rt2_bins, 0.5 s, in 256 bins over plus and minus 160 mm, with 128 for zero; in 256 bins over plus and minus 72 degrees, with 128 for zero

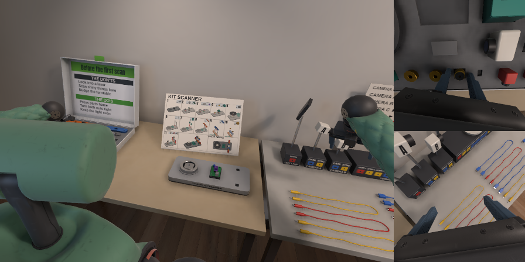R 653 -710 255, 32 -35 -88, -53 -84 14, 110. L 590 500 45, 0 0 -100, -25 -97 0, 38. Base. Camera -105 -267 679, 85 16 -50, 21 -98 6

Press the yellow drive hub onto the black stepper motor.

0 128 128 128 128 128 128 0 128 128 128 128 128 128 220 128 128 128
